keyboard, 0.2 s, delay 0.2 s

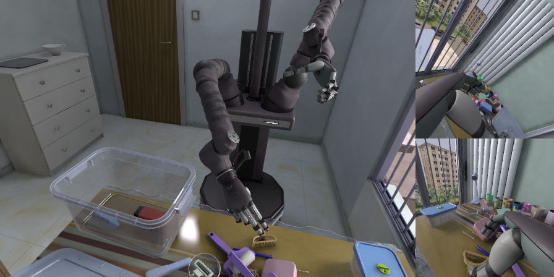R 172 587 511, 55 82 -11, 8 -18 -98, 70, tips 15 0 140, 24 84 141, 6 84 141, -9 32 70, -22 32 63. L 299 215 718, -82 24 -51, -56 -17 81, 114, tips 15 24 137, 21 -109 141, 4 -109 141, -13 -110 136, -28 -111 118. Camera 688, 1 51 86, 100 -2 0

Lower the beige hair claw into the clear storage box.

-
